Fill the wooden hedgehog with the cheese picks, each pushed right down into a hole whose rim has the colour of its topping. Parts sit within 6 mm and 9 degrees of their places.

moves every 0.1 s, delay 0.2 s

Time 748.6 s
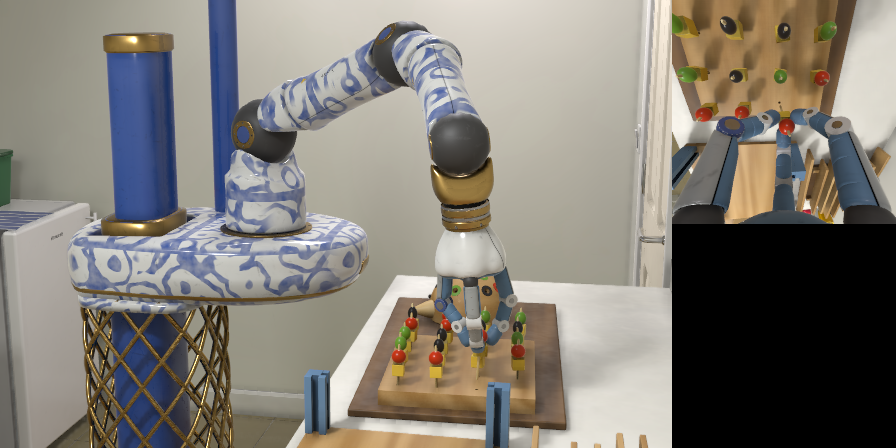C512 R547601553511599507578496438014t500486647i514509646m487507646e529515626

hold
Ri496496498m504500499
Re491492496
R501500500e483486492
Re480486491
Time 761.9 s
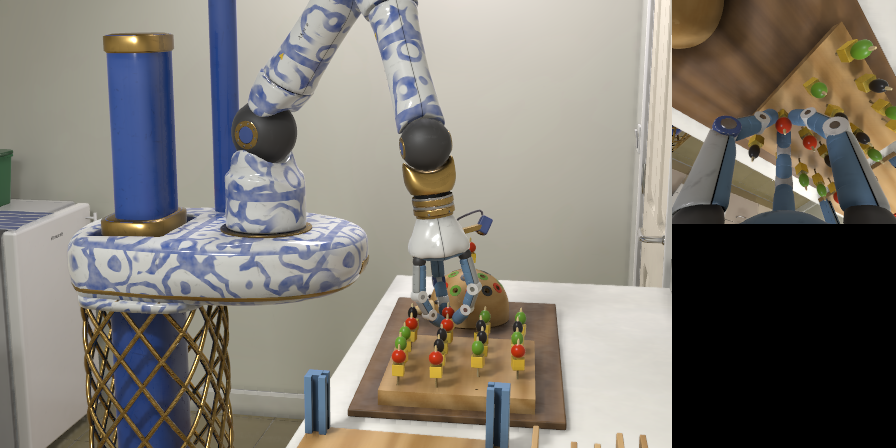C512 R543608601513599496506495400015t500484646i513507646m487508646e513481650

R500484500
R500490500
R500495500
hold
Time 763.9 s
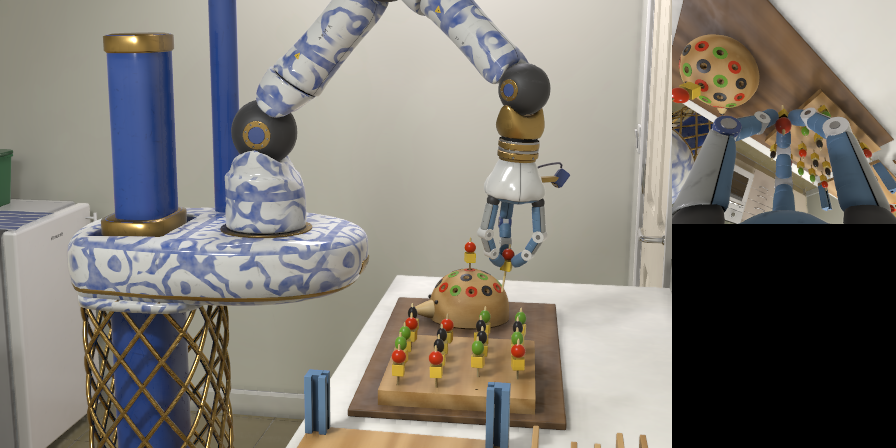C512 R569591618490599504499504400014t500484646i512507646m486507646e524484665

R522502533490503515500
R519502533489503514500
R517503533488503512500
R514504535487503511500
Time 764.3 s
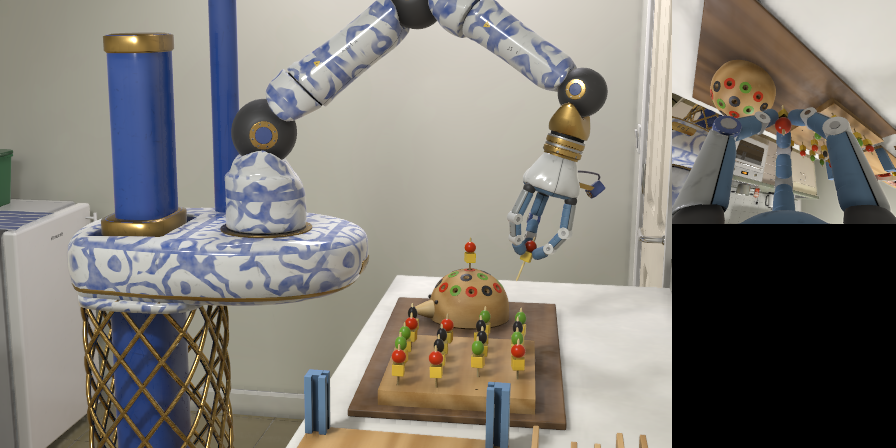C512 R580591634465593491494488401014t500484646i512507646m487507646e539498680

R510505535486502510500
R507507537485502510500
R503508538486502510500
R498509530489502509500
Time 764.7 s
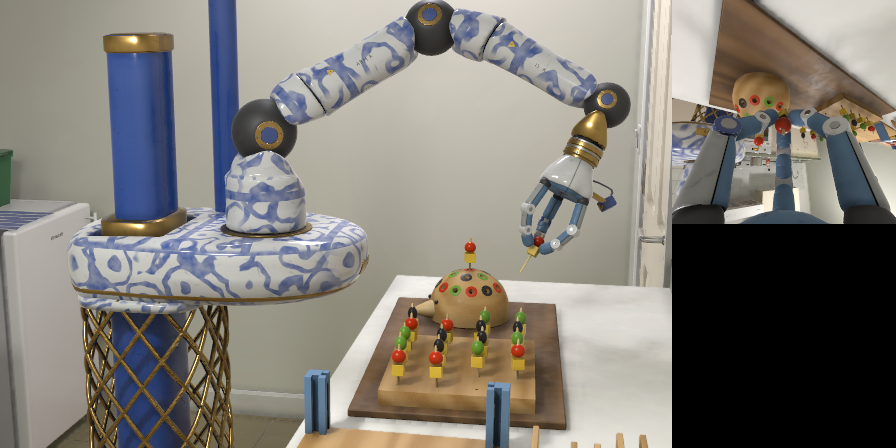C512 R585593650450582474494466406014t500484646i512507646m487507646e546510693

R494510519492502507500i496499498m505495497
R493509509495501505500
R493506502497501504500
R494505498
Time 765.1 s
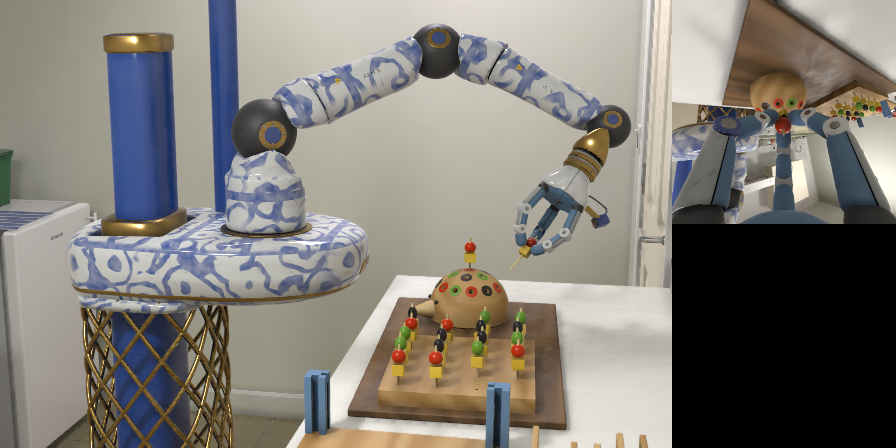C512 R583597659441572464497453412014t500484646i512507646m486507646e548518701

R495505497
R496504498
R497502499
R498501499
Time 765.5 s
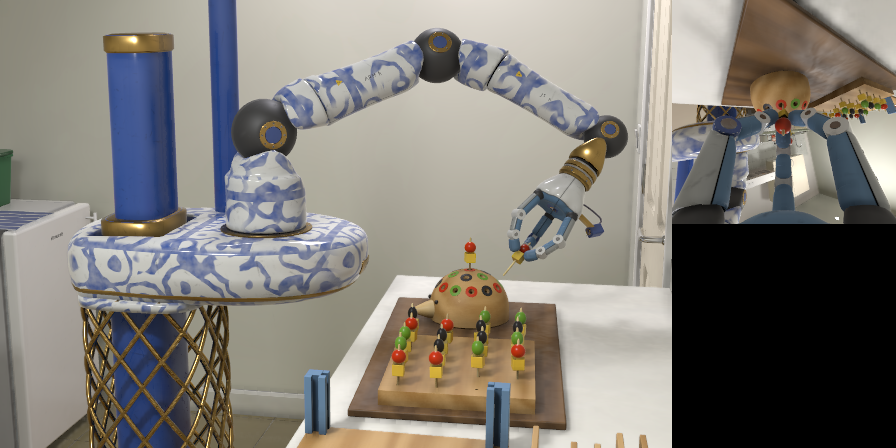C512 R581598659439571464497452412014t500484646i512507646m486507646e548519701

hold
hold
Rt500506497i497498499
R498500500500501501500
R497501499501502501500
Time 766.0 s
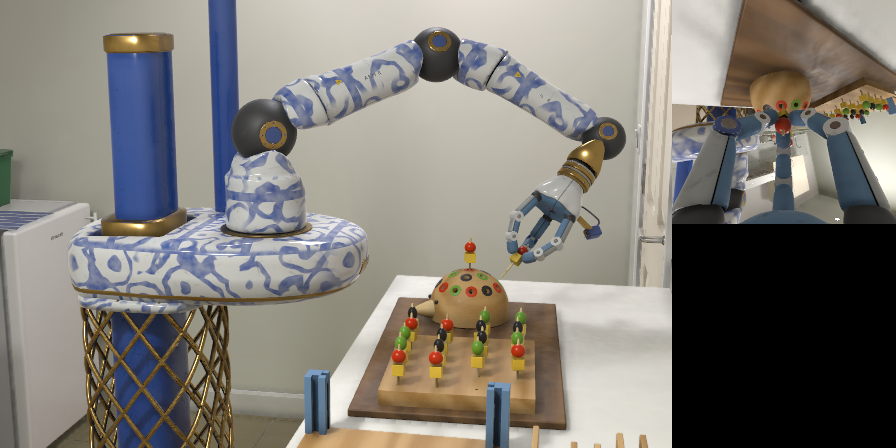C512 R581599658439571464497452412014t500484646i512507646m486507646e548519702

R497503498501502502500
R496503498501502502500
R496503498
R497502498
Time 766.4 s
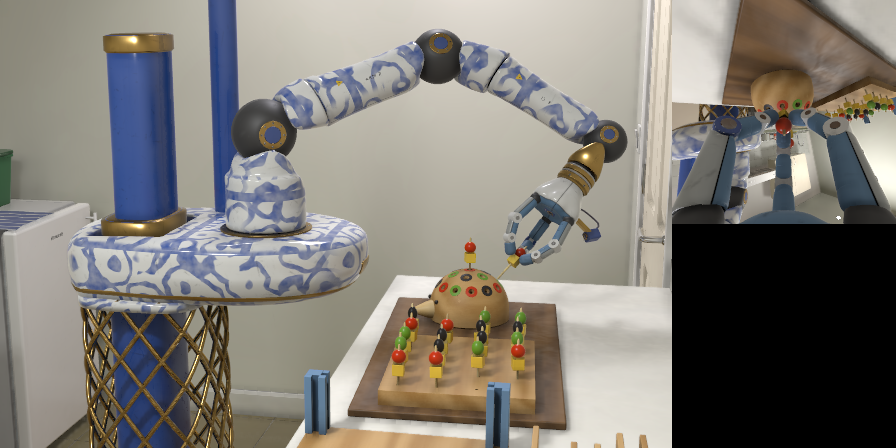C512 R579600658436570467495453412014t500484646i513507646m486507646e549520700

R497502499
R496503499
R496503498
R497503498
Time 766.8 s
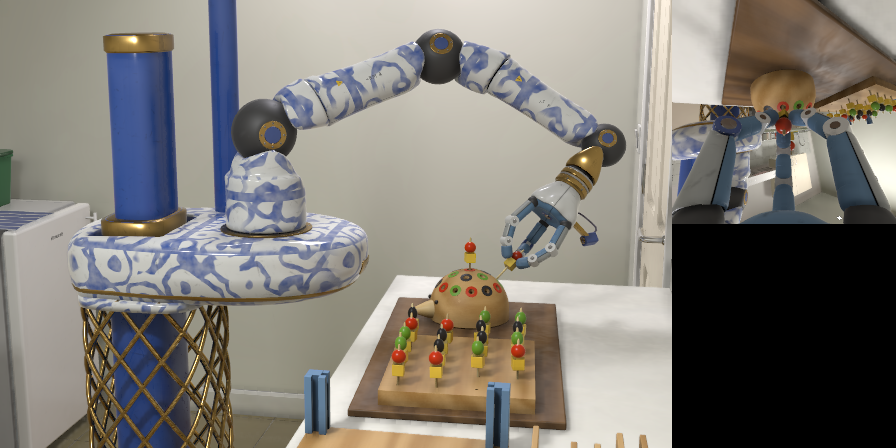C512 R578601657436570467495454412014t500484646i512507646m486507646e549520700

R497503498
R496503498
R496503498
R496503498
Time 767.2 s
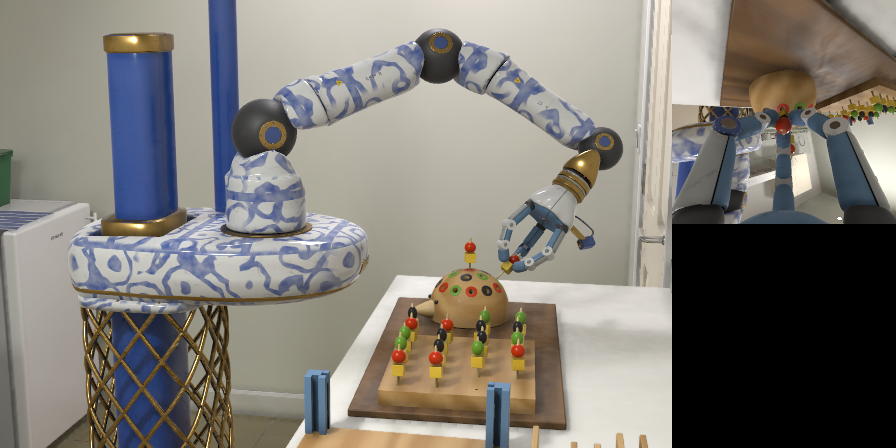C512 R576603656436570467495454412014t500484646i512507646m486507646e548519701

R496503498
R497503498
R497502499
R498502499
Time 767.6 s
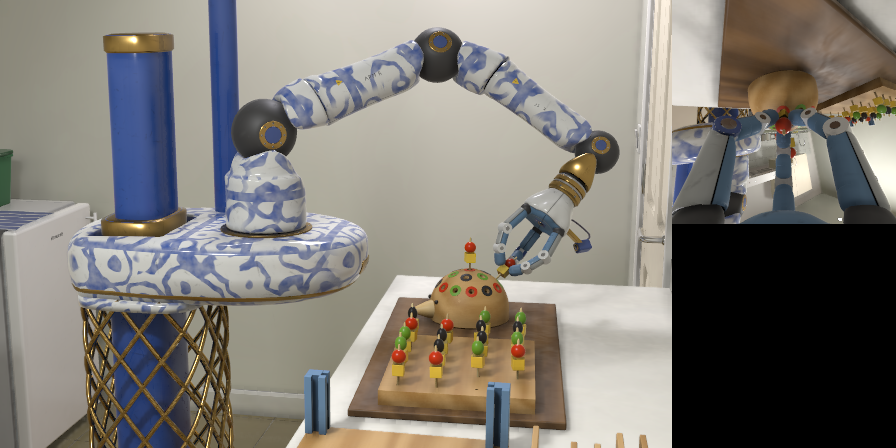C512 R575604656436570467495454412014t500484646i512507646m486507646e548519701

R500500500
hold
hold
hold
hold
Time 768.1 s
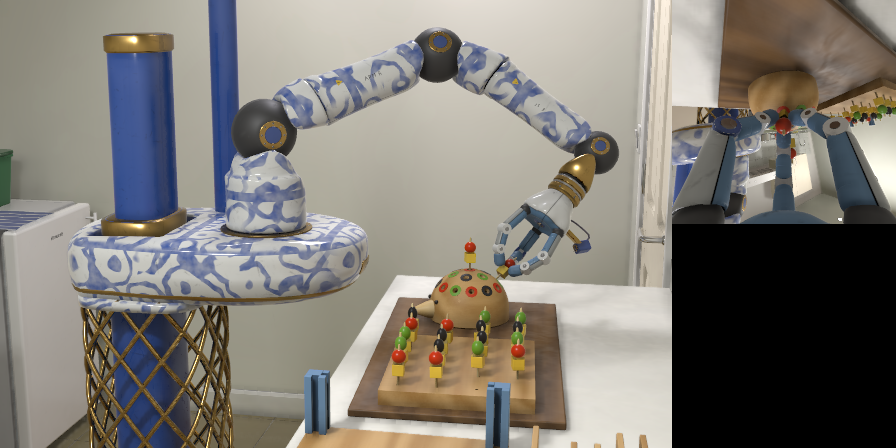C512 R575604656436570467495454412015t500484646i513507646m486507646e548519701

hold
Rt500504498i498498499m504496498
Rt500501500i499499500m501499500
Rt500499500i501500500m499500500
Rt500499500i501501500m499501500
Rt500498500i502501500m498501500
Rt500498500i503502500m498501500
Rt500498500m498501500
hold
R501499500t500499500i502501500m498501500
R504496501t500499500i502501500
